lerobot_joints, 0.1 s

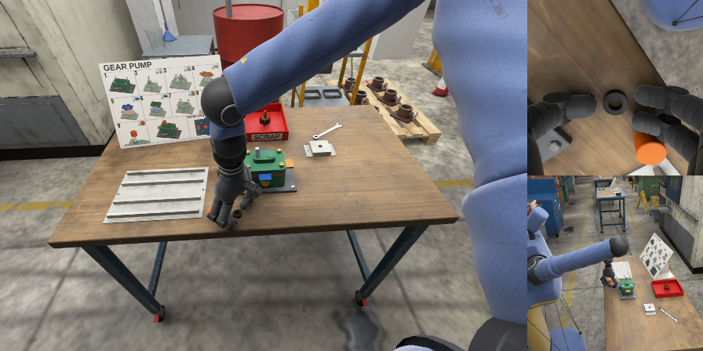R joints 114 22 -120 127 -60 5 60, 568 -34 6, 0 1 -100, -66 75 1, 36, tips 0 -30 159, 15 29 160, -15 29 160. Torso joints 648. Base. Head -12 45. Camera 136 -21 586, 69 -15 -71, -21 -98 0
{"j1.pos": 113.8, "j2.pos": 21.5, "j3.pos": -120.3, "j4.pos": 127.1, "j5.pos": -60.0, "j6.pos": 5.2, "j7.pos": 59.8, "grip.pos": 24, "thumb_x.pos": 0.0, "thumb_y.pos": -30.0, "thumb_z.pos": 159.0, "index_x.pos": 15.2, "index_y.pos": 28.7, "index_z.pos": 160.3, "middle_x.pos": -15.2, "middle_y.pos": 28.7, "middle_z.pos": 160.0, "t1.pos": 647.5, "forward.pos": 0.0, "left.pos": 0.0, "turn_left.pos": 0.0, "pan.pos": -12.2, "tilt.pos": 44.6}

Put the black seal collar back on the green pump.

{"j1.pos": 113.6, "j2.pos": 21.5, "j3.pos": -120.4, "j4.pos": 127.0, "j5.pos": -59.9, "j6.pos": 4.9, "j7.pos": 59.7, "grip.pos": 24, "thumb_x.pos": 0.0, "thumb_y.pos": -30.2, "thumb_z.pos": 159.0, "index_x.pos": 15.2, "index_y.pos": 28.3, "index_z.pos": 160.2, "middle_x.pos": -15.2, "middle_y.pos": 29.2, "middle_z.pos": 160.8, "t1.pos": 647.5, "forward.pos": 0.0, "left.pos": 0.0, "turn_left.pos": 0.0, "pan.pos": -12.2, "tilt.pos": 44.6}
